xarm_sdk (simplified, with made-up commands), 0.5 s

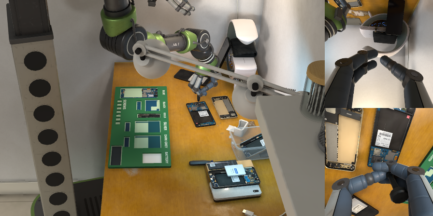R 435 -20 51, -13 -4 -99, -96 -24 14, 0, tips 0 4 125, 12 -2 128, -12 3 128. L 438 165 302, 71 -29 -64, 35 94 -4, 4, tips 0 11 146, 12 -10 147, -12 -10 147. Base. Camera -116 -1398 1054, 23 78 -58, 96 -28 0
right.set_servo_cartesian([435.3, -20.1, 50.6, 172.1, -0.3, -75.9])
right.set_gripper_position(0)
right.move_thumb(0.0, 4.0, 124.9)
right.move_index(11.5, -1.8, 128.4)
right.move_middle(-11.5, 3.2, 127.8)
left.set_servo_cartesian([438.4, 165.1, 302.4, -176.7, 50.3, 161.9])
left.set_gripper_position(28)
left.move_thumb(0.0, 10.9, 145.7)
left.move_index(11.5, -10.3, 146.7)
left.move_middle(-11.5, -10.3, 146.5)
base.move(0.0, 0.0, 0.0)

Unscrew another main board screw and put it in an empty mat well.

right.set_servo_cartesian([430.0, -35.7, 51.1, 172.1, -0.1, -143.3])
right.move_thumb(0.0, 17.9, 112.1)
right.move_index(11.5, -16.7, 118.5)
right.move_middle(-11.5, -8.5, 119.9)
left.set_servo_cartesian([438.3, 165.1, 302.4, -176.7, 50.3, 161.9])
left.set_gripper_position(31)
left.move_thumb(0.0, 11.7, 146.2)
left.move_index(11.5, -10.8, 146.6)
left.move_middle(-11.5, -10.4, 146.5)
base.move(-0.1, 0.0, 0.0)
